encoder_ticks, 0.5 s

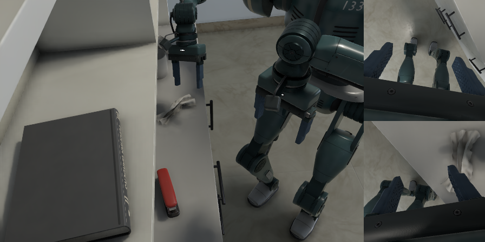R joints -13 68 13 138 75 -79 28, 342 -280 947, 32 29 -90, 27 -94 -21, 72. L joints 103 30 -83 103 -78 99 -107, 422 87 1086, 3 -1 -100, -2 -100 1, 96. Torso joints 399. Camera 873 306 1627, -43 -52 -73, -71 70 -8
1897,2825,2196,3621,2906,1148,2364,72,3216,2393,1098,3223,1165,3175,832,96,399

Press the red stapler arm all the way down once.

2241,2702,1831,3456,2824,1179,2168,72,3145,2289,1032,3088,1002,3041,712,33,398
